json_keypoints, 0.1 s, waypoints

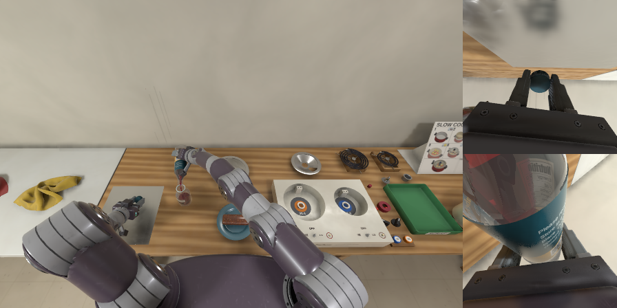R 655 267 153, 54 61 -58, -16 75 64, 62. L 450 455 54, 80 -5 -60, 15 98 12, 33. Base. Head 0 49. Camera 22 3 886, 66 0 -75, 0 -100 0
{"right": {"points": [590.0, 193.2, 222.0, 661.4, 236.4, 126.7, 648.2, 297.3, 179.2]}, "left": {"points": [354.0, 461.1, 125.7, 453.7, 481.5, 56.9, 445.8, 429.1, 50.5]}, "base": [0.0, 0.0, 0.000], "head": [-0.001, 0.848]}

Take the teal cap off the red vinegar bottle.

{"right": {"points": [590.7, 192.4, 221.8, 660.9, 238.0, 127.9, 649.1, 294.2, 176.6]}, "left": {"points": [353.1, 462.0, 125.3, 452.2, 479.2, 55.9, 445.3, 432.9, 50.5]}, "base": [0.2, 0.0, 0.000], "head": [-0.012, 0.847]}
